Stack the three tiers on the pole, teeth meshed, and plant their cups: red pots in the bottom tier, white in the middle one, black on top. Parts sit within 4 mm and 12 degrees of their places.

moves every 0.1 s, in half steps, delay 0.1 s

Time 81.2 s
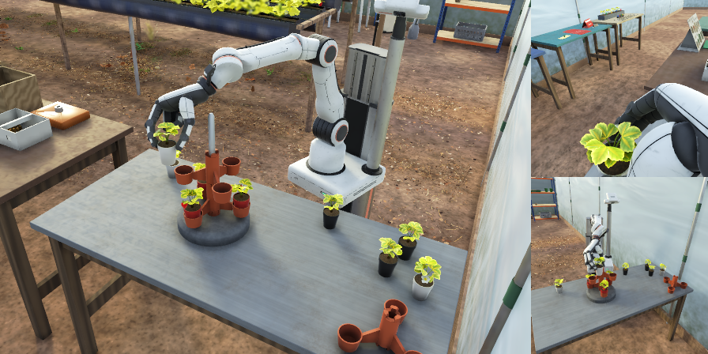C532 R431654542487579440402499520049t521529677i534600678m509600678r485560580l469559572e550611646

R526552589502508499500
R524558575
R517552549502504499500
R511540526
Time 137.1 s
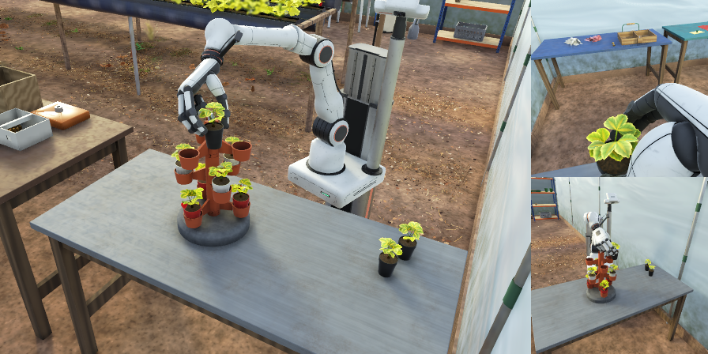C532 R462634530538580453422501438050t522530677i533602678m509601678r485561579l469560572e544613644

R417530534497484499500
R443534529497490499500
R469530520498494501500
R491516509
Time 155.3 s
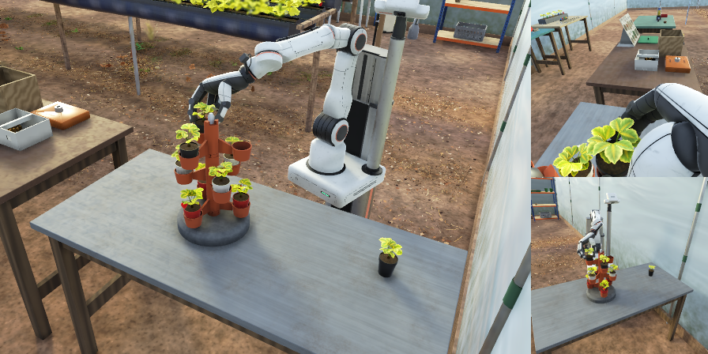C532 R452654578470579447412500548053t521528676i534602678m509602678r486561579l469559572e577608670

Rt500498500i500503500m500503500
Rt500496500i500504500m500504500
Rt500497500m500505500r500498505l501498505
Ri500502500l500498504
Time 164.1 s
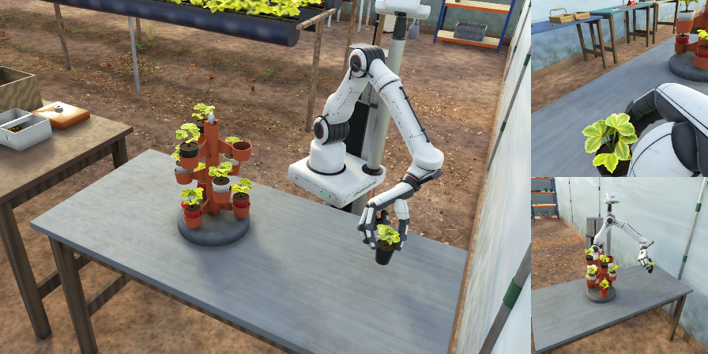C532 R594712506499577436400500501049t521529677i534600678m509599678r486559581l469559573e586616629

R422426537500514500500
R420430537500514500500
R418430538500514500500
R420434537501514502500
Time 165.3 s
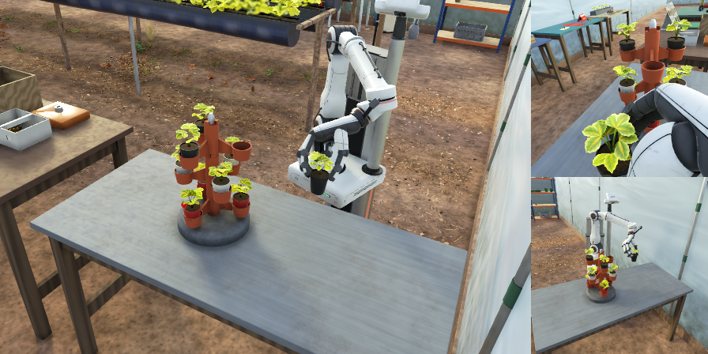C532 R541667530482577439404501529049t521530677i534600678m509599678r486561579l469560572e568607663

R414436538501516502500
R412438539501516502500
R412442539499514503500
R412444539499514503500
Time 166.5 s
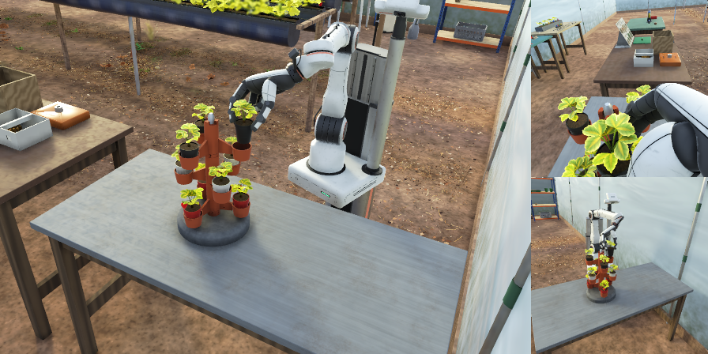C532 R485642554465577446417500555049t522530677i534601678m509599678r485561579l469560572e571608670

hold
hold
hold
hold
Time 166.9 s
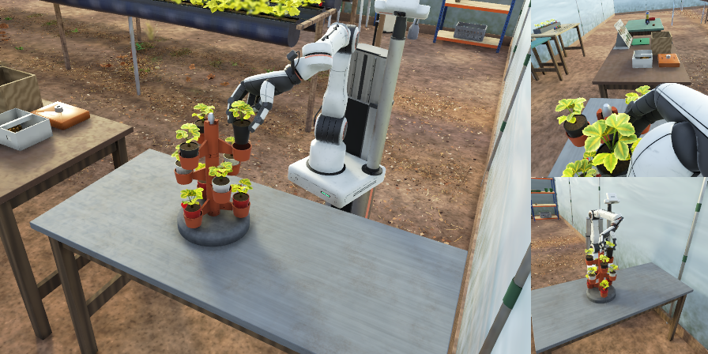C532 R485642554464576447417500556049t522530677i534601678m509599678r485561579l469560572e571608670

hold
R498500501
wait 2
R501498502
hold
R501500502
R502514504
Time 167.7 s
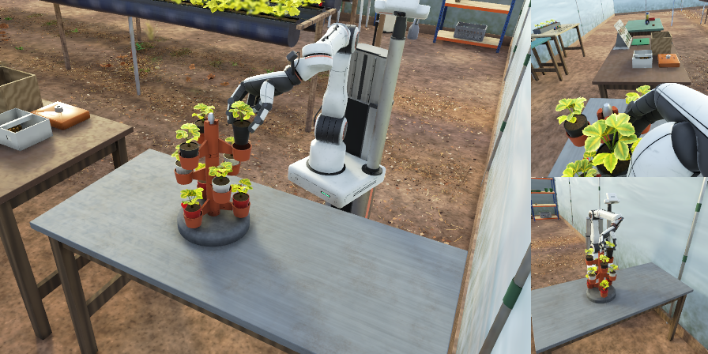C532 R485643554464576447417500556049t522530677i534601678m509599678r485561579l469560572e571608669

R502528505
R502536505
R501538506
R500534504
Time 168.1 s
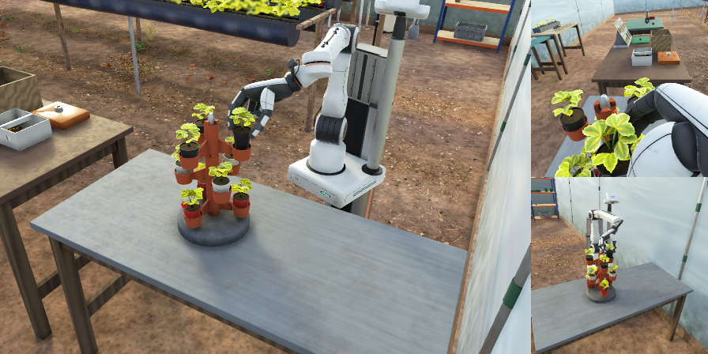C532 R485649554464576447417499556049t522530677i534601678m509599678r485561579l469560572e571608670

R500526504
R502514504
hold
hold
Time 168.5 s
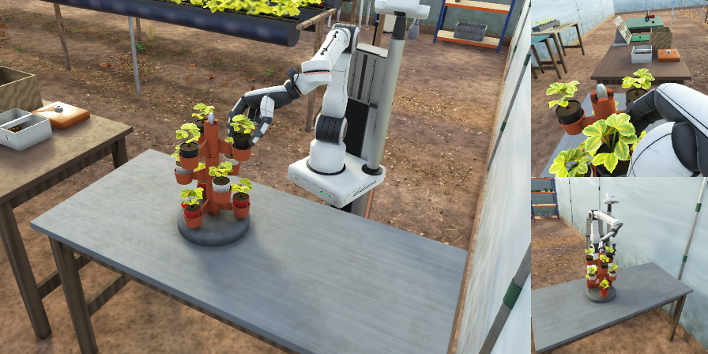C532 R485654555464576447417499556049t522530677i534601678m509599678r485561579l469560572e572608671

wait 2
Rt501508499i499496500m500497499
Rt500503500i500499500m500499500
Rt500499500i500501500m500501500
Rt500499500m500501500
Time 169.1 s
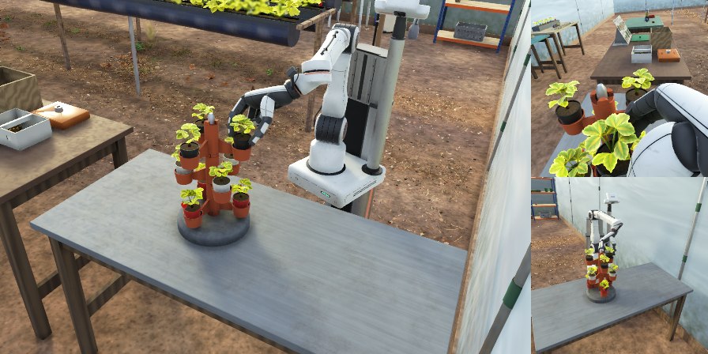C532 R485654555464576447417500556050t522529677i534601678m509600678r485561579l469560572e572608671

Rt500498500i500502500m500502500
Rt500498500i500503500m500503500
Rt500495500i500506500m500507500r500499502l500499502
Rt500497500
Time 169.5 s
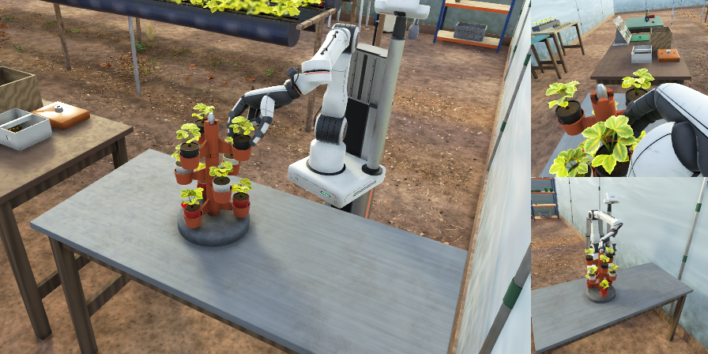C532 R485654555464576447417500556056t521527677i534604678m509603678r485561579l469560572e572608671

Rr500497509l501497507
Rr500498506l502496506
Rr501496506l501498507
Rr501498505l501499505
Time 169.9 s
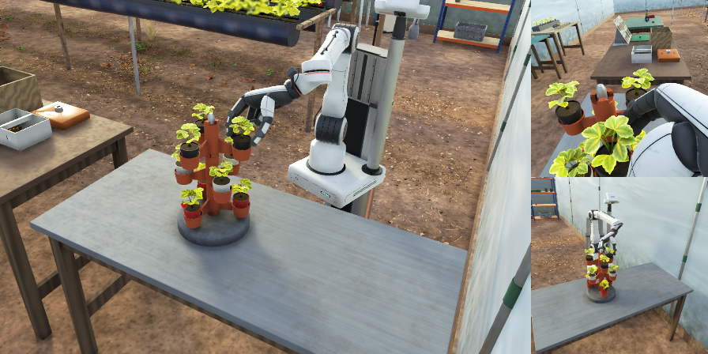C532 R485654555464576447417500556063t521524677i534608678m509608678r486558586l469556578e572608671

Rt500501500l500501504
Rr500500503l501500503
Rr499501502
R500496504t500498500i500502500m500502500r499501502
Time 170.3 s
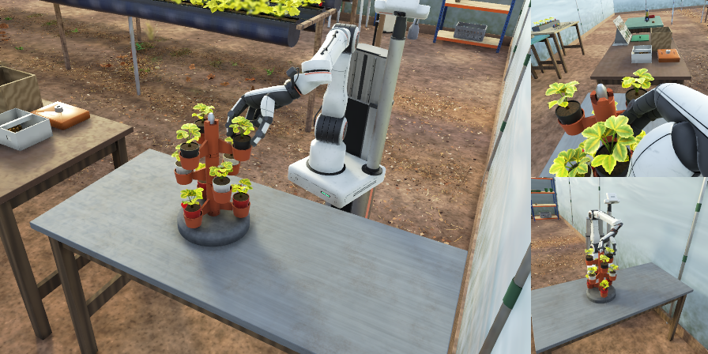C532 R485654555464576447417500556062t521525677i534608678m509608678r486556592l470556584e572608671

R509488516t500496500i500504500m500504500
R520476531r500501501
R534464546500504500500
R544456555500508500500i500501500m500501500
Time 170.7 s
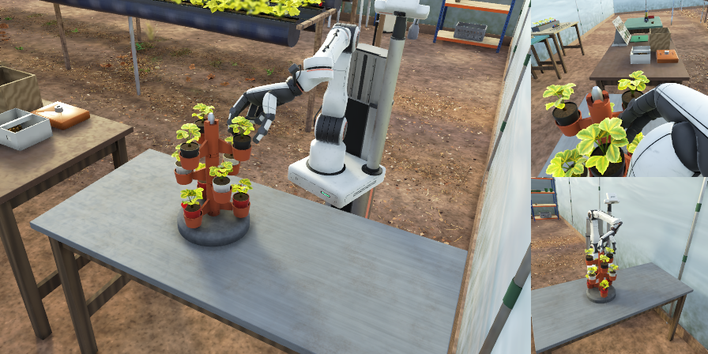C532 R487651558464576447417499556069t521522677i534611678m509612678r486557593l470555585e573608675

R556450558502514499500t500495500i500505500m500505500
R563450559501520497500
R564452557501522497500
R559456550502522499500
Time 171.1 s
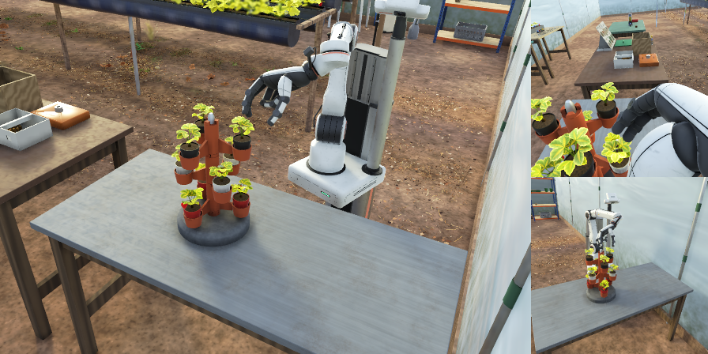C532 R499641571458576450423500564077t521518677i534616678m509616678r486557594l470555585e573610684

R547468538502516499500
R531478526502508499500
R515488513
R504496505
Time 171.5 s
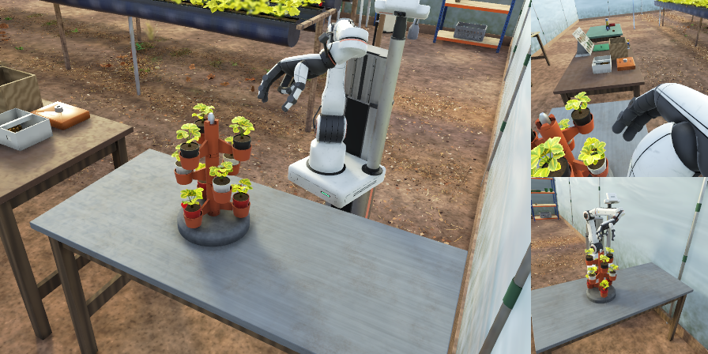C532 R509634580453576456431500573079t521516677i534616678m509617678r486557594l470555585e570611687

hold
hold
hold
hold
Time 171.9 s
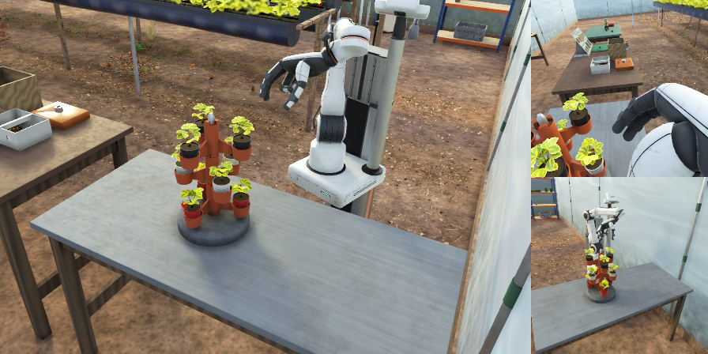C532 R510633581453577456431499573079t521516677i534616678m509617678r486557594l470555585e570611687

hold
hold
hold
hold
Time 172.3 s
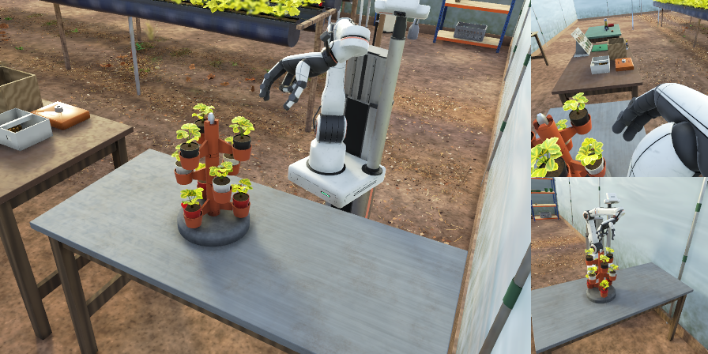C532 R510633581453577456431499573079t521516677i534616678m509617678r486557594l470555585e570611687

hold
R498500501
done
